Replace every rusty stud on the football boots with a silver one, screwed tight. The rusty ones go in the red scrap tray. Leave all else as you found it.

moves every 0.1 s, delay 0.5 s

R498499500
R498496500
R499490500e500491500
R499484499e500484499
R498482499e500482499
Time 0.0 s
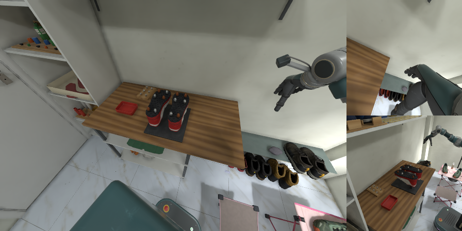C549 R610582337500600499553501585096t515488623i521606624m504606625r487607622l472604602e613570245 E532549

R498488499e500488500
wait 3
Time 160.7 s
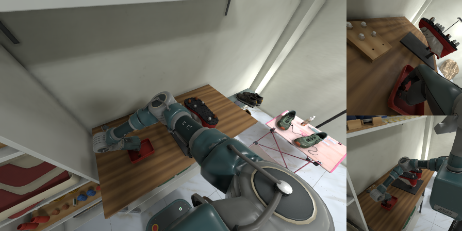C549 R447665326500600500585500552005t516532624i516559626m507545562r490543556l478542551e495578322 E470549

R500469513500499500500t499489500i499513499m500500505
R499477529500494500500t499492500i499510499m500499507r500498507l501498506
R499490542500488500500t500497500i500504500m500500503r500500504l501499503
R499498550500482500500m499499505r500500503l500500503
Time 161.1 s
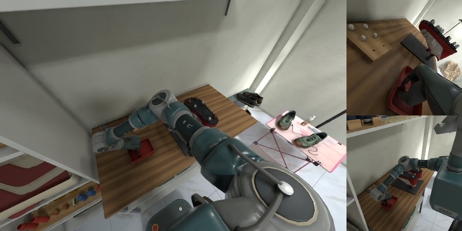C549 R447662326500600500584500554009t516530625i516561627m507545562r490543556l478542551e496577323 E470549

R499501551500477500500m499499505r500500502l500500502
R498501551500475500500m500500502r500500502
R499501551501475500500m500500502r500500502
R498501551501475500500l501500501
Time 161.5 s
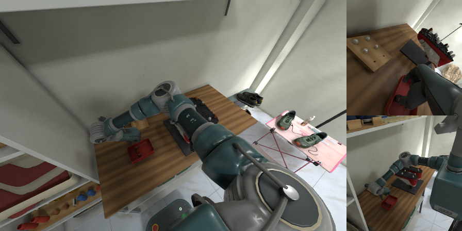C549 R446653335500600500581500559024t515520625i515573625m507544569r490541562l478540556e498570326 E470549

R498501550501474501500r500499501
R498502546500474501500r500499501
R499503540500475501500l500499501
R499507527501479500500
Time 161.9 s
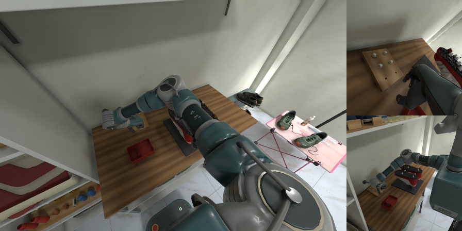C549 R446653355500600499559501581023t515520625i515574626m506544572r490541564l478540558e503566329 E470549

R499509515501483500500
R499508504501490501500
hold
hold
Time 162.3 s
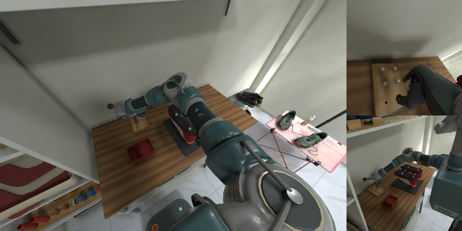C549 R445654373500600499532501595023t515520625i515574626m506543574r490540566l479540559e509565331 E470549

R500499498500500500500
R500499499
hold
hold
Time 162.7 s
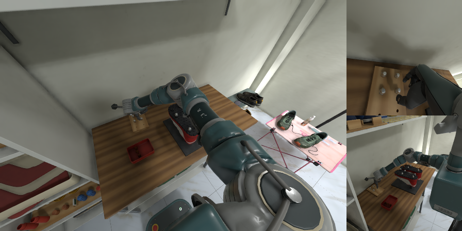C549 R445657381500600500508500600023t515521625i515574626m506543574r490540566l479539560e512567332 E470549

R499507498500501500500t500506500i500493500
R500513497
R500515497500501500500t500506500i500493500
R500510499t499505500i500493500
R500506499t499505500i500493500
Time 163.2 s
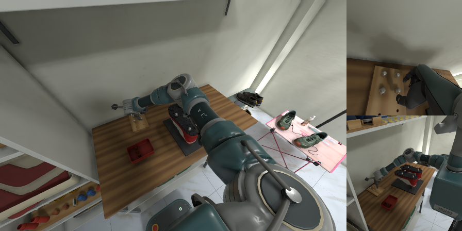C549 R445657381500600500508500600023t515521625i515574626m506543574r490540566l479539560e512567332 E470549

R500503499t500505500i501493500
Rt500505500i501492500
Rt500501499i501492499
Rt501505499i501494498
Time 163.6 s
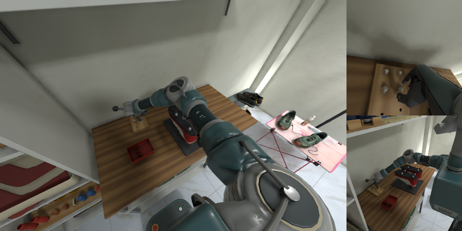C549 R445661381500600500509500600014t515526625i515567626m506543574r490540566l479539560e511569331 E470549

Rt501510497i501491496m500500498r500500498l500501498
Rt502515495i502489495m500500497r500500497l501500497
R500499498t501514496m500500497r500500497l501501497
R500493498t501512497i502488496m500500497r500500497l501501497
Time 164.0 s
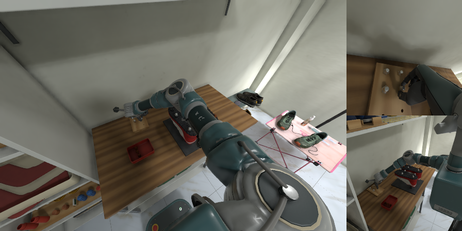C549 R445663381500600500509500600006t515531625i516560627m506543574r490540566l479539560e510571331 E470549

R500488499m500500497r500500497
R500489503m500500497r500500497l500500498
R501496506t501512496m500500497r500500497l500500498
R501505506
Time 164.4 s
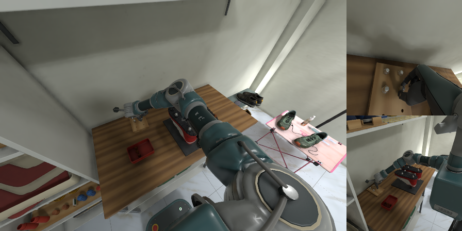C549 R445663381500600500509500600004t515532624i516558626m506544572r490540564l479539558e510571331 E470549

R500510502m500500497r500501497l500501498
R500512498
R500508498m500500497l500501498
R500508498
